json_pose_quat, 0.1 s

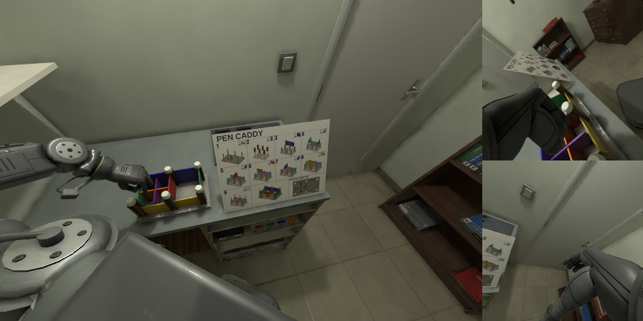R 525 -265 486, 0 0 -100, 100 0 0, 81, tips 13 -11 103, 18 89 104, 3 90 105, -10 90 102, -24 88 86. L 243 414 153, 0 0 -100, -58 81 0, 0, tips 17 -37 68, 14 -43 105, 5 -37 62, -9 -33 56, -18 -32 50. Base. Head 23 49. Camera 123 31 599, 61 26 -75, 39 -92 0
{"right": {"position": [0.525, -0.265, 0.486], "rotation": [0.000, -0.707, -0.707, 0.001], "gripper": 0.081, "thumb": [0.013, -0.011, 0.103], "index": [0.018, 0.089, 0.104], "middle": [0.003, 0.090, 0.105], "ring": [-0.010, 0.090, 0.102], "little": [-0.024, 0.088, 0.086]}, "left": {"position": [0.243, 0.414, 0.153], "rotation": [0.000, -0.304, 0.953, 0.002], "gripper": 0.000, "thumb": [0.017, -0.037, 0.068], "index": [0.014, -0.043, 0.105], "middle": [0.005, -0.037, 0.062], "ring": [-0.009, -0.033, 0.056], "little": [-0.018, -0.032, 0.050]}, "base": [0.000, 0.000, 0.000], "head": [0.400, 0.850]}

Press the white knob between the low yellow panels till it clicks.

{"right": {"position": [0.526, -0.266, 0.485], "rotation": [0.001, -0.707, -0.707, 0.001], "thumb": [0.013, -0.010, 0.103], "ring": [-0.011, 0.090, 0.102]}, "left": {"position": [0.273, 0.373, 0.156], "rotation": [0.001, -0.307, 0.952, -0.001], "thumb": [0.018, -0.037, 0.068], "index": [0.015, -0.041, 0.105], "middle": [0.005, -0.036, 0.062]}}
